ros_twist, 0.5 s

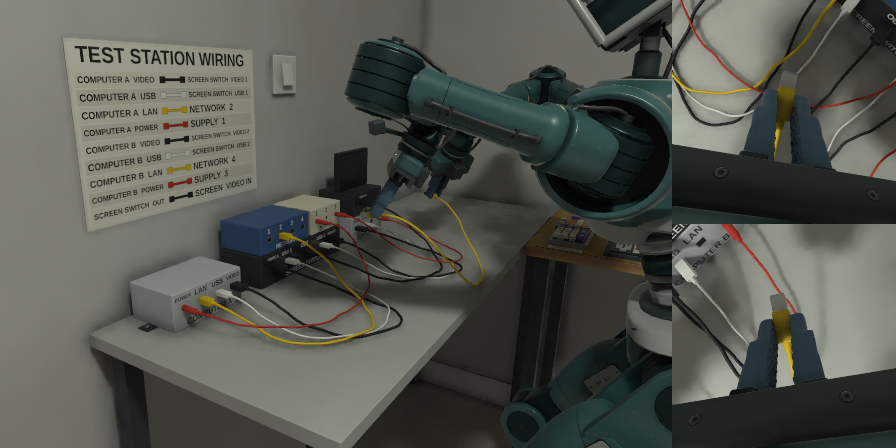R 463 -220 138, 44 -24 -87, -48 -88 0, 13. L 423 160 177, 43 25 -87, 47 -88 -2, 13. Base. Camera -21 1003 420, 52 -81 -27, -84 -54 1

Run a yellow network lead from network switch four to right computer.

right_twist: {linear: {x: 0.113, y: 0.005, z: -0.034}, angular: {x: 0.00, y: 0.00, z: 0.64}}
right_gripper: {position: 0.000}
left_twist: {linear: {x: 0.155, y: -0.049, z: -0.007}, angular: {x: -0.01, y: 0.01, z: -0.67}}
left_gripper: {position: 0.000}
cmd_vel: {linear: {x: 0.000, y: 0.000}, angular: {z: 0.000}}
